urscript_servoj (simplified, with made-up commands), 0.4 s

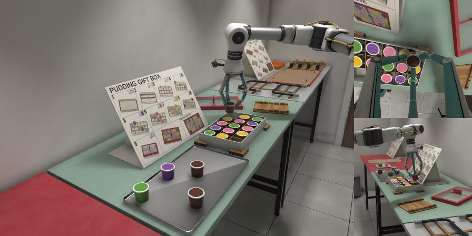R joints 111 62 -96 94 -93 93 -37, 587 -345 108, 9 -11 -99, -36 -93 7, 39, tips 0 -25 199, 23 13 199, -23 14 200. Torso joints 233. Base. Camera 204 710 482, 50 -79 -37, -85 -52 -4
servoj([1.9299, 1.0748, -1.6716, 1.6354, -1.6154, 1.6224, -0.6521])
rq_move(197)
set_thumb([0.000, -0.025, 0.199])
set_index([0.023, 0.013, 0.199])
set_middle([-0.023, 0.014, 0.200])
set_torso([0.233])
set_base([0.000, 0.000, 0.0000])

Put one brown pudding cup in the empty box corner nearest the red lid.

servoj([1.8678, 1.1344, -1.6877, 1.6437, -1.6723, 1.5452, -0.7394])
rq_move(219)
set_thumb([0.000, -0.017, 0.197])
set_index([0.013, 0.008, 0.196])
set_middle([-0.012, 0.007, 0.196])
set_base([0.000, 0.000, 0.0001])
